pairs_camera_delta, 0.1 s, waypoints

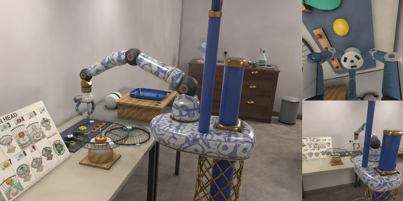R -392 90 1839, -5 96 28, -46 -27 84, 46, tips 0 -32 138, 26 15 133, -27 14 133. Base. Camera 682, 4 -96 -28

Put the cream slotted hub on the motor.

position x=+11 y=-13 z=-25 rotation rx=+1.9 ry=-2.7 rz=+4.3 grip=-14 thumb thumb_x=+0 thumb_y=+15 thumb_z=-7 index index_x=-17 index_y=-9 index_z=-9 middle middle_x=+17 middle_y=-9 middle_z=-9 | base forward=+0 left=+0 turn_left=+0.0
